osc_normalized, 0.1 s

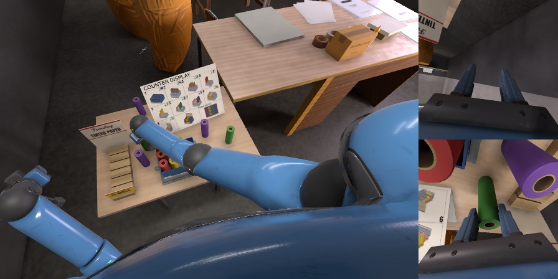R 650 139 976, 35 20 -91, -48 88 0, 40. L 475 458 1189, 68 41 -60, -52 86 0, 47. Base. Camera 94 -22 1755, 48 -17 -86, -34 -94 0

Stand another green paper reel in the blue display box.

[0.001, 0.000, 0.006, 0.000, 0.000, 0.000, 0.35, 0.000, 0.000, 0.000, 0.000, 0.000, 0.000, 0.00, 0.000, 0.000, 0.000]
